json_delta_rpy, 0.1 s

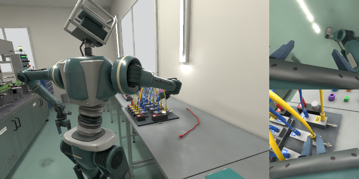R 643 -142 942, 19 71 -68, 97 -26 0, 12. L 89 404 791, 0 -2 -100, 0 -100 2, 110. Base. Camera -528 -558 1332, 85 47 -22, 47 -88 -6

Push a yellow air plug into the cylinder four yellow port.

{"right": {"position": {"x": 0.1, "y": 0.3, "z": -1.8}, "grip": 0.00}}
